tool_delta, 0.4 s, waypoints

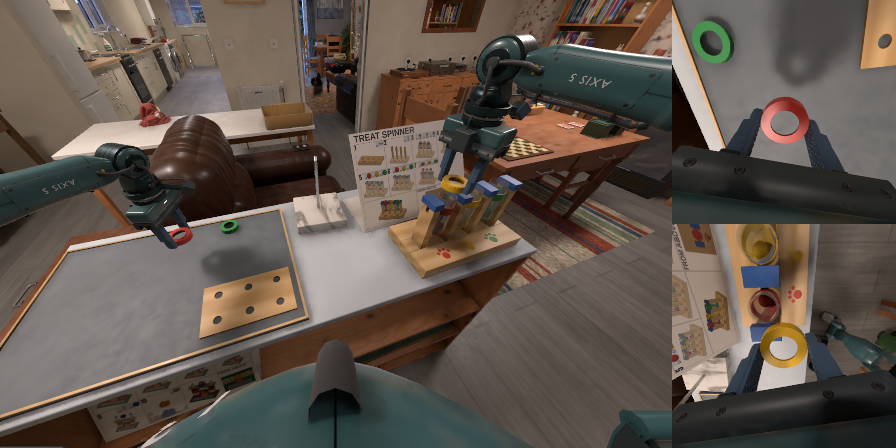R 255 254 414, 0 100 0, 53 0 -85, 52. L -407 410 407, 2 100 2, -1 2 -100, 53. Base. Camera 1349, 0 67 74, 100 0 0

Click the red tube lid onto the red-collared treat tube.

R500500500500500500490 L642497452499500480491 B500500500
